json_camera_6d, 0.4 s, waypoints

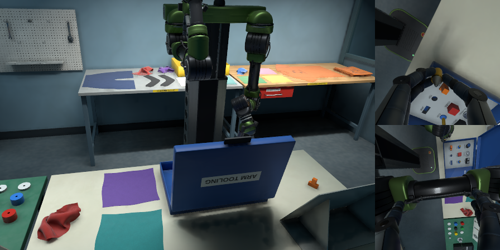R 1 -406 1265, -3 90 44, 21 44 -87, 126, tips 0 -75 146, 12 74 147, -12 74 147. L 305 115 1488, -4 90 44, 62 37 -69, 12, tips 0 16 145, 12 -12 146, -12 -14 147. Base. Camera 864, 3 -90 -44
{"right": {"position": [0.001, -0.406, 1.265], "rotation": [0.976, -0.066, 0.206, 0.214, 0.439, -0.873], "gripper": 0.126, "thumb": [0.000, -0.075, 0.146], "index": [0.012, 0.074, 0.147], "middle": [-0.012, 0.074, 0.147]}, "left": {"position": [0.305, 0.115, 1.488], "rotation": [0.785, -0.246, 0.568, 0.618, 0.368, -0.695], "gripper": 0.012, "thumb": [0.000, 0.016, 0.145], "index": [0.012, -0.012, 0.146], "middle": [-0.012, -0.014, 0.147]}, "base": [0.000, 0.000, 0.000]}

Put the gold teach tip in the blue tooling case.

{"right": {"position": [0.000, -0.406, 1.265], "rotation": [0.976, -0.066, 0.206, 0.214, 0.439, -0.873], "gripper": 0.126, "thumb": [0.000, -0.075, 0.146], "index": [0.012, 0.074, 0.147], "middle": [-0.012, 0.074, 0.147]}, "left": {"position": [0.205, 0.155, 1.416], "rotation": [0.848, -0.196, 0.492, 0.527, 0.403, -0.748], "gripper": 0.000, "thumb": [0.000, 0.005, 0.141], "index": [0.012, -0.004, 0.142], "middle": [-0.012, -0.004, 0.143]}, "base": [0.000, 0.000, 0.000]}
